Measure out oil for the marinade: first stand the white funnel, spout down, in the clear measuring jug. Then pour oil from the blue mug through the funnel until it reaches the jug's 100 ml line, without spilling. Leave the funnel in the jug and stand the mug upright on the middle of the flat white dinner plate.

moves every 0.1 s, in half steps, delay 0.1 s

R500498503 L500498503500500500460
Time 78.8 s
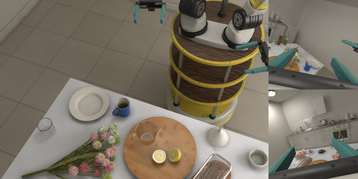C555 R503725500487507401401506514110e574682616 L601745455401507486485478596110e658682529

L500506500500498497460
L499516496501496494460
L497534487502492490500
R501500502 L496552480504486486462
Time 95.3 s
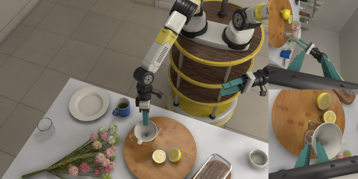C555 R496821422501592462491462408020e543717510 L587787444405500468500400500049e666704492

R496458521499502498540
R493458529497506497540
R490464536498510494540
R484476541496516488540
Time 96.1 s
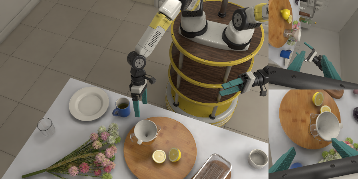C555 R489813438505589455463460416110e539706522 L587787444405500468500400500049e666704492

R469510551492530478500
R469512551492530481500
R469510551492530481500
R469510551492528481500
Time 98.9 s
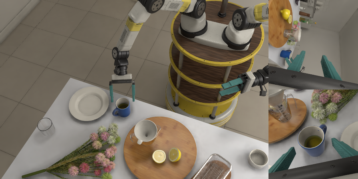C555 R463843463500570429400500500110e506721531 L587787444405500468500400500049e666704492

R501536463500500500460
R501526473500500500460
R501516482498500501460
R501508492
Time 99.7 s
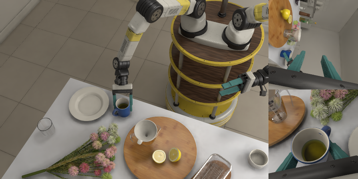C555 R463850456500570428400500500077e505728527 L587787444405500468500400500049e666704492

hold
hold
hold
R501498502
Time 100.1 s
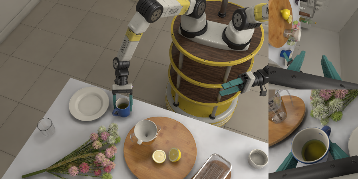C555 R463850456500570428400500500077e505728527 L587787444405500468500400500049e666704492

hold
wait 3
R501492502
R501484502
R500472500
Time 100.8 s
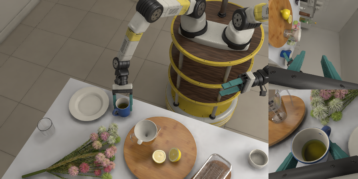C555 R463849456500570429400500501077e506727527 L587787444405500468500400500049e666704492

R500462500
R502450496500496503500e518474503
R504442489497494505500
R508436475496492508500
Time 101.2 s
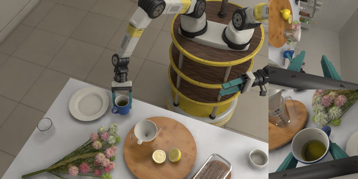C555 R464840455500569428400498498077e509721529 L587787444405500468500400500049e666704492

R511432466496490511500
R514430453494486515500
R514432445492484519500
R515432436491480520500
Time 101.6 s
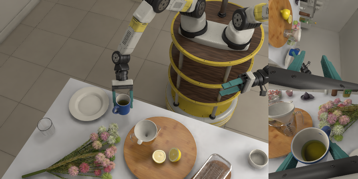C555 R466825445500567425402487488077e515714530 L587787444405500468500400500049e666704492

R519432431489478522500
R520434430490478523500
R520440430490480523500
R518448429490480523500
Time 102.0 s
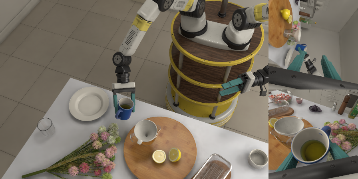C555 R470812429502562421409469474077e519713527 L587787444405500468500400500049e666704492

R518458429490478523500e515518470
R521470427489478524500
R521482427489478524500
R519492428490478523500
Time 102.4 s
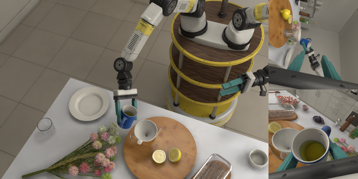C555 R474806412505557418421451462077e521717521 L587787444405500468500400500049e666704492

R519500431490480523500
R518502437490482523500
R516502446492484519500
R513502456493486516500
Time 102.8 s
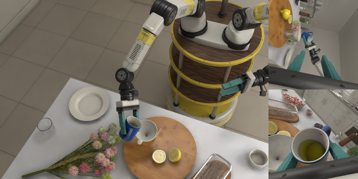C555 R478807397508553416437437454077e521726514 L587787444405500468500400500049e666704492

R511500463493488513500
R506498479
R503498495498498501500
hold
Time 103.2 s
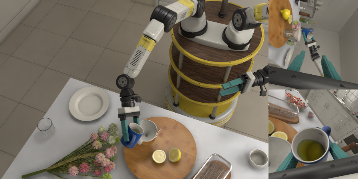C555 R480807392510551415443433453077e521731512 L587787444405500468500400500049e666704492

hold
hold
hold
hold
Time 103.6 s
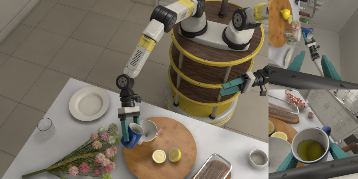C555 R480807392510551415443433453077e521731511 L587787444405500468500400500049e666704492

hold
hold
hold
hold
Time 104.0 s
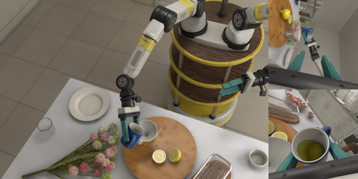C555 R480808392510551415443433453077e521731511 L587787444405500468500400500049e666704492

hold
hold
hold
R500494503498500504500
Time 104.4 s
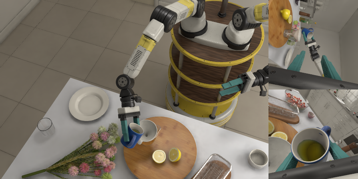C555 R480807392510551415443433453077e521731511 L587787444405500468500400500049e666704492

R500494503495500507500
R500492503492500509500
R498492501489500512500
R497492503487500516500
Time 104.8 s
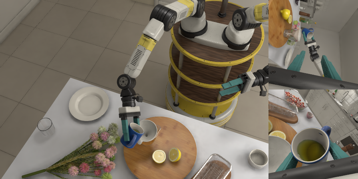C555 R479807391506547412448426457077e520729513 L587787444405500468500400500049e666704492

R500492503485500517500
R501492502486500514500
R501494502487500513500
R501494504490500510500
